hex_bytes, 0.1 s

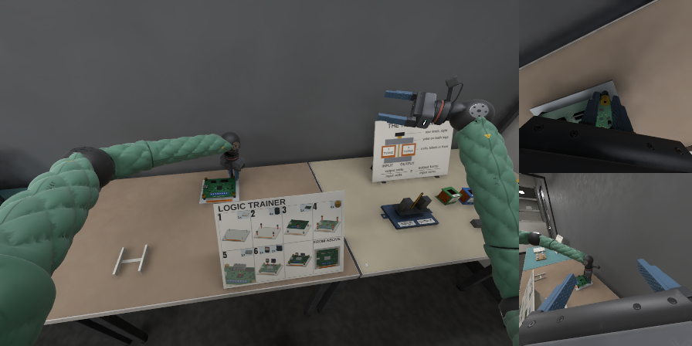R 395 289 629, -87 7 49, 47 -23 85, 110. L -129 725 765, 0 100 0, 88 0 -48, 22. Base. Camera 765, 0 68 74, 100 0 0

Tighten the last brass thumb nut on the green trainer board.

8008008008008008000008027FB7FE7FD800571CD2800800800
